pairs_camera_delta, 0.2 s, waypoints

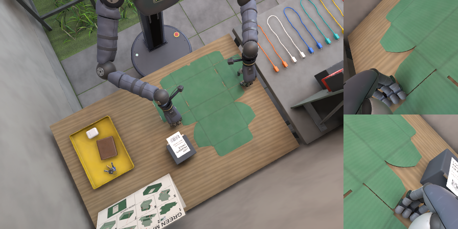R 14 3 1170, -7 5 100, 60 80 0, 36, tips 15 21 124, 21 71 125, 4 73 125, -12 73 122, -27 75 109. L 391 -203 1201, -3 3 100, -36 -93 2, 36, tips 15 -21 125, 21 -71 125, 4 -72 125, -12 -73 122, -27 -75 109. Base. Camera 1174, 0 -15 -99

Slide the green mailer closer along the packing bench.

R: position x=-2 y=+1 z=+4 rotation rx=+0.4 ry=-0.6 rz=+0.2 grip=+1 thumb thumb_x=+0 thumb_y=+1 thumb_z=+0 index index_x=+0 index_y=+1 index_z=+0 middle middle_x=+0 middle_y=+0 middle_z=+0 ring ring_x=+0 ring_y=+0 ring_z=+0 | L: position x=-2 y=+2 z=+4 rotation rx=+0.5 ry=-0.5 rz=+0.1 grip=+2 thumb thumb_x=+0 thumb_y=+0 thumb_z=+0 index index_x=+1 index_y=-4 index_z=+1 middle middle_x=+0 middle_y=+0 middle_z=+0 ring ring_x=+0 ring_y=+0 ring_z=+0 little little_x=+0 little_y=+0 little_z=+0 | base forward=+0 left=+0 turn_left=+0.0
